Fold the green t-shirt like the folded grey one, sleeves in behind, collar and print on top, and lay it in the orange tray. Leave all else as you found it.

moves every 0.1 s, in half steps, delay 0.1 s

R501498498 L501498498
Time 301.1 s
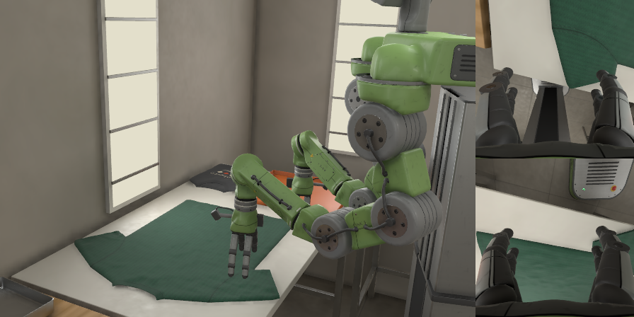C516 R558661629500600500481500402126t518426647i518574647m482574647r482426647e597623568 L509659551500600500519500598126t518574647i518426647m482426647r482574647e560612494

hold
Re499510502 Le500498500
L503500499
hold
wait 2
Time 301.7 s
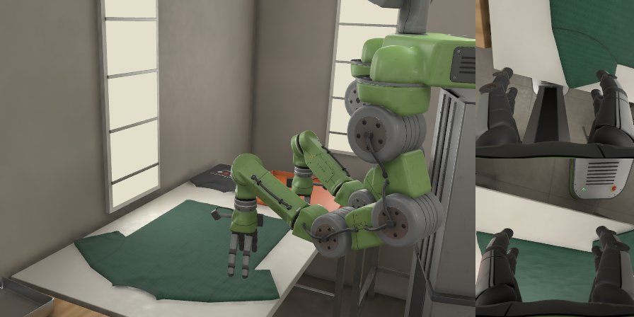C516 R557661629500600500481500402126t518426647i518574647m482574647r482426647e597624569 L509659551500600500519500598126t518574647i518426647m482426647r482574647e560612495

B501498499
B505492495
B511481488
R500502504 B517469481
B523459475
B527452471
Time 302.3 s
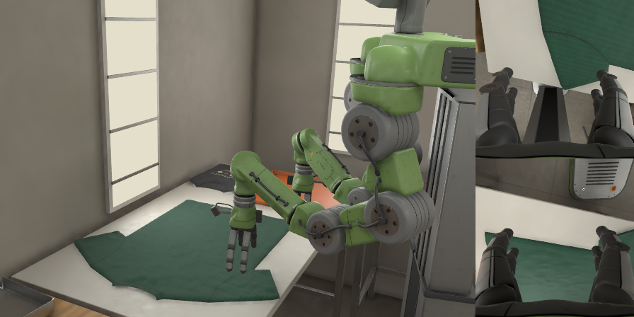C516 R559660636500600501478501402126t518426647i518574647m482574647r482426647e596624577 L508659559500600501522499598126t518574647i518426647m482426647r482574647e556612504

B530446467
B531443465
L502498496 B531443465
B530445467
B528450469
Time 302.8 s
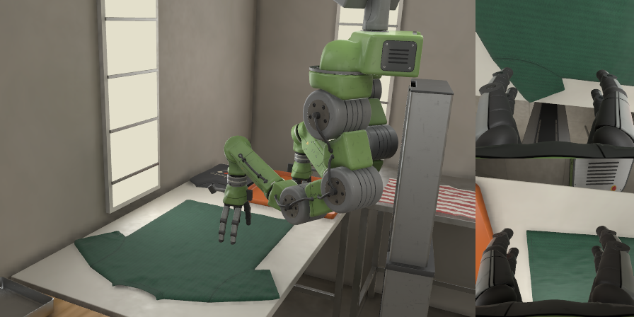C516 R563661674500600500466500406126t518426647i518574647m482574647r482426647e593624608 L504660604500600500534500594126t518574647i518426647m482426647r482574647e545612540

B524457473
B519466479
B513476486
B507488492
hold
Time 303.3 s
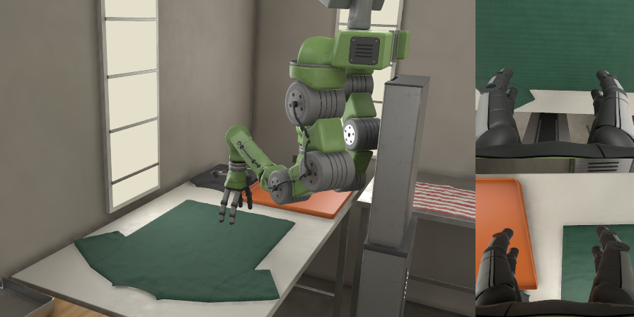C516 R570661701500600499458499409126t518426647i518574647m482574647r482426647e594624631 L504660636500600499542501591126t518574647i518426647m482426647r482574647e540612568

hold
hold
hold
hold
hold
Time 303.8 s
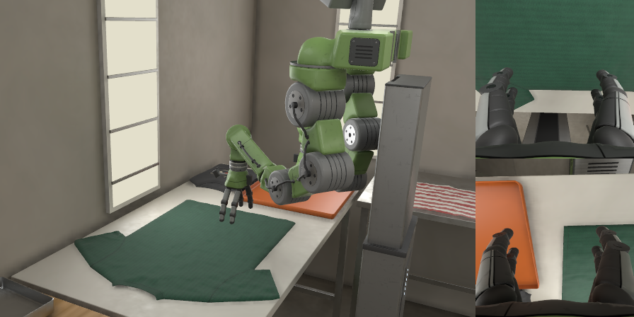C516 R570660699500600500458500409126t518426647i518574647m482574647r482426647e594624632 L505659635500600500542500591126t518574647i518426647m482426647r482574647e540612569

hold
hold
hold
hold
R500502496t500503500i500497500m500497500r500503500 L502498486500494500500t500497500i500504500m500504500r500496500
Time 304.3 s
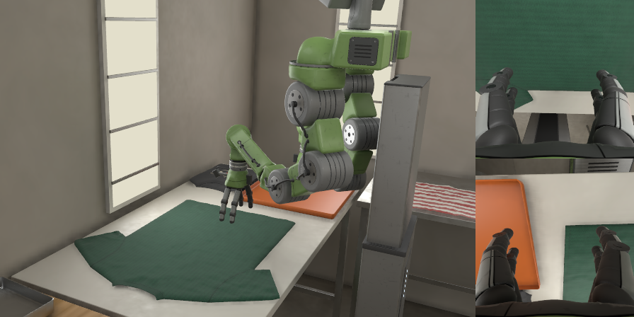C516 R570661701500600500458500409126t518426647i518574647m482574647r482426647e594624632 L505659636500600500542500591126t518574647i518426647m482426647r482574647e540612569

R498504495t500509500i500491500m500491500r500509500 L503500475500488500500t500491500i500509500m500509500r500491500
R496504494t500512500i500488500m500488500r500512500 L503500469500484500500t500488500i500512500m500512500r500488500
R497506492t500510500i500489500m500489500r500511500e503496495 L503500464500482500500t500490500i500511500m500511500r500489500
R497506492499500497500t500507500i500489500m500489500r500511500 L503498460500482500500t500492500i500511500m500511500r500489500
R496506489t500506500i500489500m500489500r500511500 L505500456500480500500t500494500i500511500m500511500r500489500
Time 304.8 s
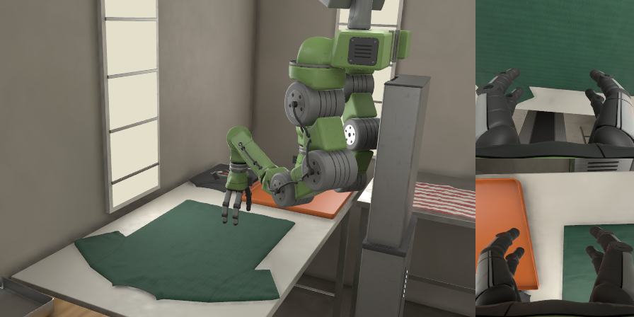C516 R570662700500600500458500409107t518438647i518562647m482562647r482438647e595625631 L505659630500600500532500595108t518562647i518438647m482438647r482562647e542613564

R496508489t500505500i500489500m500489500r500511500 L506502454500478500500t500495500i500511500m500511500r500489500
R495508491t500506500i500489500m500489500r500511500 L507502455500476500500t500494500i500511500m500511500r500489500
R495508491t500507500i500489500m500489500r500511500e505496494 L508502453500474500500t500493500i500511500m500511500r500489500e511504481
R494510489t500508500i500489500m500489500r500511500 L507502451498474499500t500492500i500511500m500511500r500489500
R494510489499500497500t500509500i500489500m500489500r500511500 L509502447499474502500t500492500i500512500m500512500r500488500
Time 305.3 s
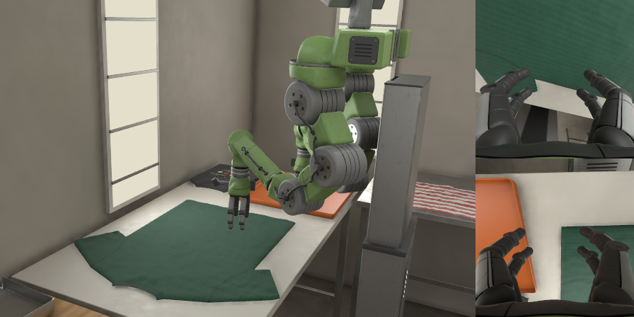C516 R568664697501600499458500409082t518447647i518546647m482546647r482454647e596625630 L507660619500600500512500599082t518552647i518454647m482454647r482546647e547614555

R494510489t500509500i500488500m500488500r500512500 L512504446499472502500t500491500i500512500m500512500r500488500
R494510489t500509500i500489500m500489500r500511500 L511504448500470500500t500491500i500511500m500511500r500489500
R494512489500500500500t500509500i500494500m500494500r500506500 L513506449498470499500t500491500i500505500m500505500r500495500
R494512489t500511500i500495500m500495500r500505500 L513506449498470499500t500489500i500504500m500504500r500496500
R492512490499500497500t500504499i500498499m500498499r500502499 L513506449500470500500t500495500
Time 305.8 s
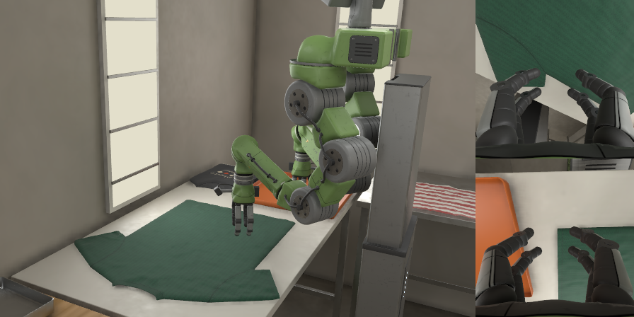C516 R566668695503600499458500409053t518461647i518530647m482530647r482470647e597625629 L509661605500600500486500599053t518539647i518470647m482470647r482530647e554616545

R492512490t500509498i500484496m500484496r500516496 L514506449500468500500t500492498i500516496m500516496r500484496
R492512488t500503500i500499500m500499500r500501500 L515506452498468499500t500497500i500501500m500501500r500499500
R495512487t500504501 L517508453498468499500t500495499i500505499m500505499r500495499
R494512489499500497500 L519508454499468502500t500498500i500493501m500493501r500507501
R492512488 L518508456499470502500
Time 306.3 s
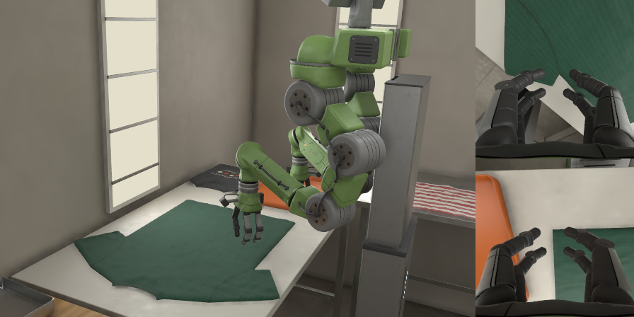C516 R565671692504600498458500409038t518470647i518525646m482525646r482475646e598626628 L513662592500600500458500591037t518529646i518476646m482476646r482524646e563616536

R492512490t500501500 L517510457498470499500t500500501i500496501m500496501r500504501e533506476
R493510490e503508499 L518514460498470499500e532510479
R493510490498500499500e505498498 L519516463500470500500e534510478
R493510490 L519518464500472500500
R493512490 L519524467500472500500
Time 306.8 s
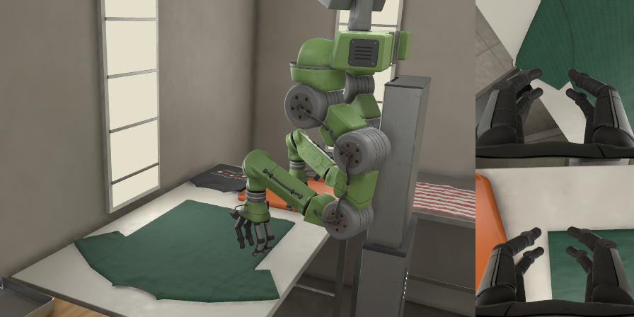C516 R563674689506600497457500410039t518472647i518527647m482527647r482473647e600627627 L518666581500600500434500575040t518528647i518472647m482472647r482528647e573617529

R495510491501500498500 L519528469498474499500
R495508491 L517528473498476499500
R493508490 L516526474500476500500
R494508493498500499500 L517526477500478500500
R495508496 L516526479500480500500
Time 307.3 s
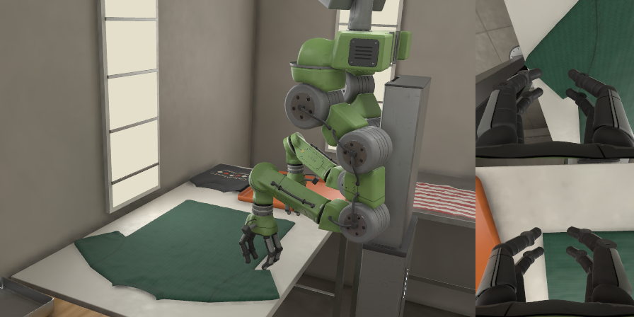C516 R561677686507600497457501409039t518472647i518527647m482527647r482473647e601628627 L523672573500600500418500558040t518528647i518472647m482472647r482528647e581617524

R496508494 L515524481500482500500
R496506494 L513520482500484500500
R496506494 L511518485500486500500
L508512493500492500500
hold
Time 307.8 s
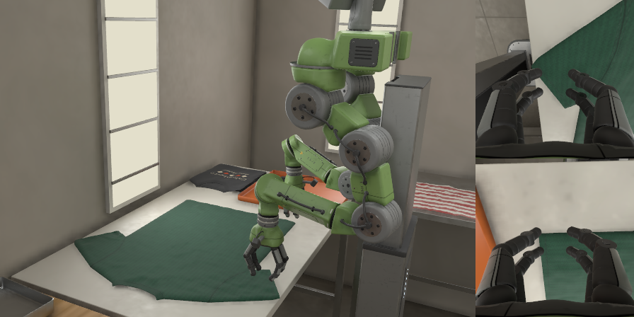C516 R560679685507600497458500409039t518472647i518527647m482527647r482473647e602628627 L526678568500600500410500544040t518528647i518472647m482472647r482528647e588615522

hold
L500500500500500500500
hold
R500508500 L500508500
R499516502 L498516499
R500524504499500497500e500502500 L498524499e499516502
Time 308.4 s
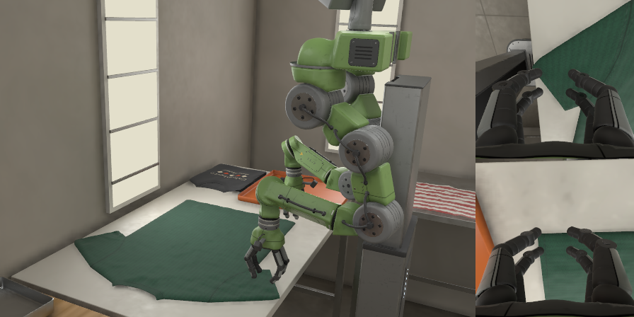C516 R560680685507600497458500409039t518472647i518527647m482527647r482473647e602628627 L527680568500600500410500543040t518528647i518472647m482472647r482528647e588615522

R500528504e498498504 L497528501e497520501
R499530502e500496500 L497530501e496518500
R499528502 L497530501
R499526502 L497526501
R501522503 L499520502
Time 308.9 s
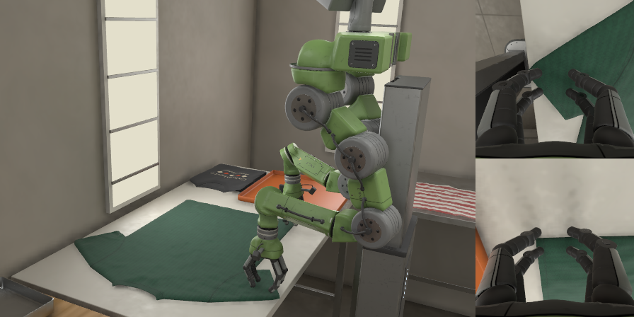C516 R560687686509600496458500409039t518472647i518527647m482527647r482473647e601628627 L526688568500600500410500543040t518528647i518472647m482472647r482528647e588619523

L500512500
L500504500
R500500500500502500500
hold
hold
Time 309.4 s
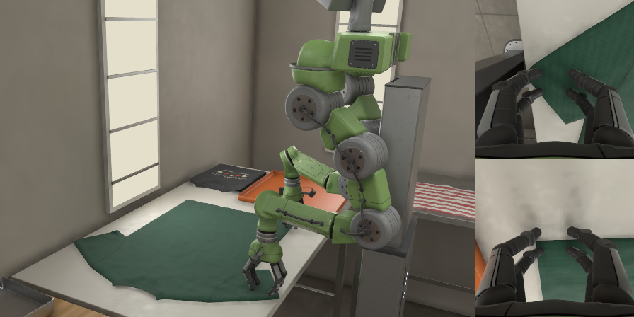C516 R560690686508600496457500410039t518472647i518527647m482527647r482473647e601629628 L526690568500600500410500543040t518528647i518472647m482472647r482528647e587619523

hold
R500502500 L500502500
L500504500
R500502500 L500504500
R500502500 L500504500
R500504500 L500504500
L500504500
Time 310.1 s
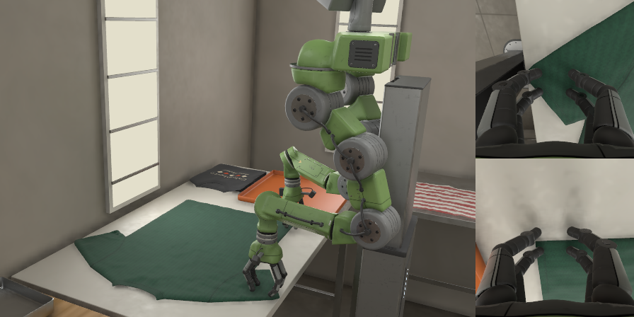C516 R560690686508600496457500410039t518472647i518527647m482527647r482473647e601629628 L526691568500600500410500543040t518528647i518472647m482472647r482528647e587619523

L500504500
R500502500 L500504500
hold
R500504500
hold
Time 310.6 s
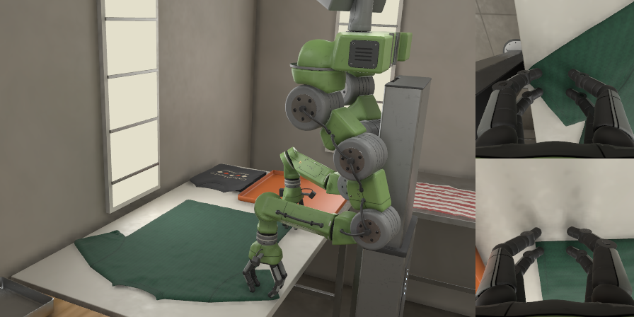C516 R560691686508600496457500410039t518472647i518527647m482528647r482473647e601629628 L526691568500600500410500543040t518528647i518472647m482472647r482528647e587620523

hold
Rt500504500i500497500m500497500r500503500 Lt500496500i500503500m500503500r500497500
R499502497t500506500i500494500m500495500r500505500 Lt500494500i500505500m500505500r500494500
R498502495t500506500r500505500 L497504501i500505500
R498502495t500506500i500494500m500495500r500505500 L495504502t500494500i500505500m500505500r500494500
R498502495t500506500i500494500m500495500r500505500 L495502502t500494500i500505500m500505500r500495500
R498502495t500506500i500494500m500495500r500505500 L495502502t500494500i500505500m500505500r500495500
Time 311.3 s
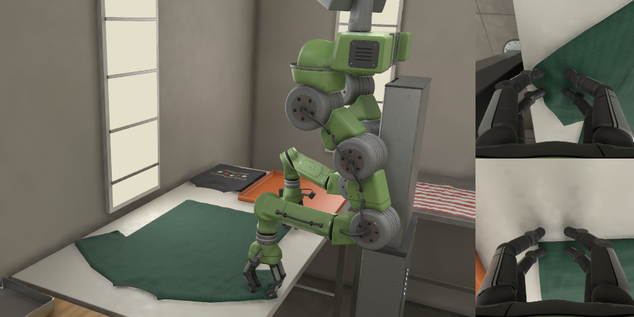C516 R560691685508600496457500410027t518479647i518522647m482523647r482477647e602629627 L525691569500600500410500543030t518523647i518477647m482477647r482523647e587620523

R498502495t500506500i500494500m500495500r500505500 Lt500494500i500505500m500505500r500495500
R498502495t500506500i500494500m500495500r500505500 L497504501t500494499i500505500m500505500r500495500
R500502496t500506500i500494500m500495500r500505500 L497504501t500494499i500505500m500505500r500495500
R500502496t500506500i500494500m500495500r500505500 L495504502t500494500i500505500m500505500r500495500
R498502495t500506500i500494500m500495500r500505500 Lt500495500i500505500m500505500r500495500
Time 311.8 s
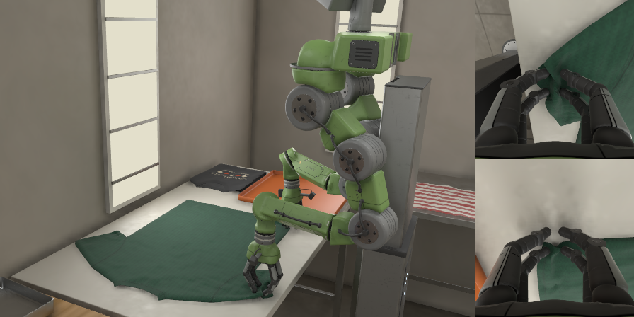C516 R559691684508600496457500410009t518488647i518513647m482517647r482484647e602629627 L524691569500600500410500543014t518514647i518484647m482484646r482516647e586621524

R498502495t500506500i500494500m500494500r500505500 L497504501t500495500i500505500m500504500r500495500
R498502495t500506500i500494500m500494500r500505500 L497504501t500494500i500505500m500504500r500495500
R498504495t500506500i500494500m500494500r500505500 L496504500i500505500m500504500r500495500
R500504496t500506499i500492499m500494500r500506500 L496506500t500494500i500505500m500504500r500495500
R502504496m500494499r500506499 Lt500494499i500506499m500505500r500495500
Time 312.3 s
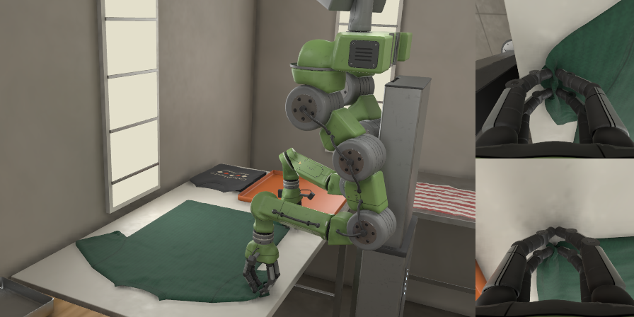C516 R558691683508600496457500410000t518495648i518508648m482511647r482489647e603629627 L523691570500600500410499543003t518507647i518489647m482489647r482509647e586621525

R502506496m500493499r500507499 L500506500t500498499i500502499m500505500r500494500
Rm500497499r500505499 L500506500m500506500r500493500
Rt500513494i500482491m500486494r500514494 Lt500497499i500504499m500503499r500497499
R501506498t500524486i500466479m500470482r500530482 L501506498t500484493i500521490m500521489r500480489
Rt500534476i500454463m500457468r500542468 Lt500473484i500537477m500537476r500464475
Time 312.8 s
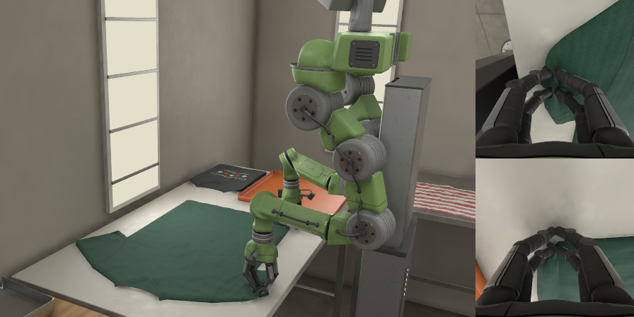C516 R558691683508600497457500410000t518496649i518507649m482509648r482491648e603629627 L523691570500600500410499543002t518507647i518489647m482490648r482507648e585621526

Rt500536473i500451458m500455464r500545463 L500504500t500465475i500547463m500547462r500454461
Rt500535474r500545464 Lm500546463r500455462
hold
hold
Li500547464
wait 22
R500498500 L500494500
